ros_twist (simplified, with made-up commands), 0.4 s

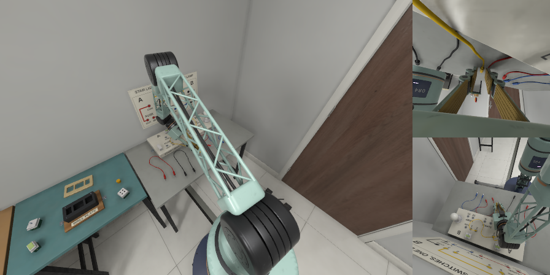R 632 -251 830, -73 -30 -61, 38 -92 0, 26. Base. Camera 42 157 1631, 55 -47 -69, -65 -76 0

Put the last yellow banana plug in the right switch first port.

twist: {linear: {x: -0.001, y: -0.002, z: -0.001}, angular: {x: 0.01, y: 0.00, z: 0.00}}
gripper: {position: 0.000}
cmd_vel: {linear: {x: 0.000, y: 0.000}, angular: {z: 0.000}}
